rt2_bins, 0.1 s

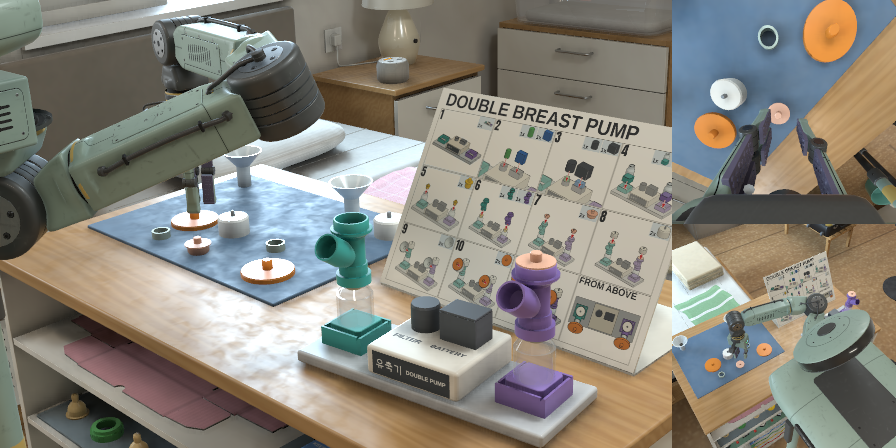R 581 105 103, -1 -1 -100, -80 -60 1, 33. Base. Camera -326 -1173 634, 64 68 -35, 71 -70 -5

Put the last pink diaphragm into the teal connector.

0 128 132 121 128 128 128 185 128 128 128
